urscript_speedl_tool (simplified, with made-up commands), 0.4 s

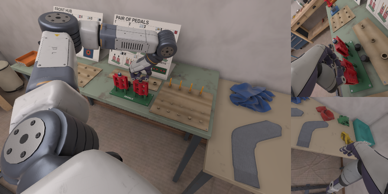R 574 280 -151, 0 100 0, 74 0 68, 96, tips 15 -12 123, 21 106 124, 4 106 125, -13 107 122, -28 104 102. L -26 421 518, 0 100 1, 96 0 -29, 2, tips 18 -34 106, 19 -57 108, 6 -43 72, -10 -40 64, -21 -39 58. Base. Head 47 46. Camera 534, 0 72 70, 100 0 0

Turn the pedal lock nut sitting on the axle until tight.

right: speedl(in_tool([0.000, 0.000, 0.000, 0.00, 0.00, 0.00]), a=5)
right: rq_move(0)
right: set_thumb([0.000, 0.000, 0.000])
right: set_index([0.000, 0.000, 0.000])
right: set_middle([0.000, 0.000, 0.000])
right: set_ring([0.000, 0.000, 0.000])
right: set_little([0.000, 0.000, 0.000])
left: speedl(in_tool([0.003, -0.002, 0.003, -0.01, 0.00, 1.98]), a=5)
left: rq_move(255)
left: set_thumb([0.000, -0.011, -0.011])
left: set_index([0.002, 0.011, -0.013])
left: set_middle([0.000, 0.000, -0.009])
left: set_ring([0.000, 0.000, -0.009])
left: set_little([0.002, -0.003, -0.008])
set_base([0.000, 0.000, 0.000])
set_head([0.00, 0.00])
